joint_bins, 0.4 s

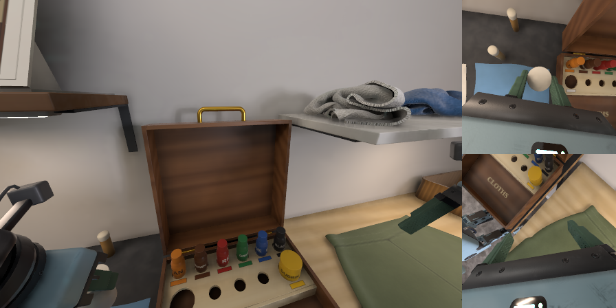R joints 57 88 16 129 123 -95 -13, 350 -336 179, 21 40 -89, 88 -47 -1, 110. L joints 147 49 -84 140 -92 93 -91, 417 172 135, 50 -3 -87, -4 -100 0, 44. Torso joints 303. Base. Head -9 20. Camera 238 -14 395, 93 -14 -34, -15 -99 0

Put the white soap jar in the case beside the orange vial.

128 128 128 128 128 128 128 255 125 80 122 113 119 125 153 90 127 128 128 128 128 128
